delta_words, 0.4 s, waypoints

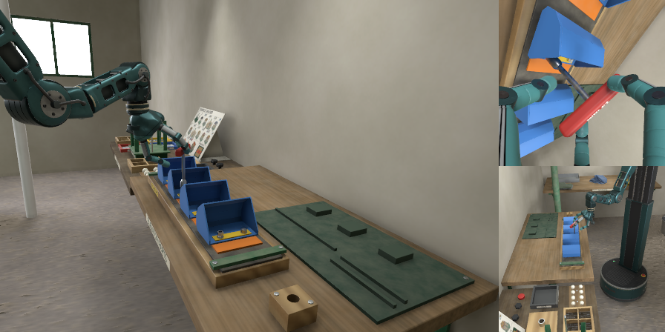R -207 212 922, 62 72 30, 65 -69 31, 72, tips 0 -44 152, 39 22 152, -39 22 153. Base. Camera 1242, 1 26 97, 100 -4 0

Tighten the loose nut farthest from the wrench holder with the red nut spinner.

R left 1 up 5 away 16 cw 49 tipleft 13 close 1t500500500i500500500m500500500 B500500500
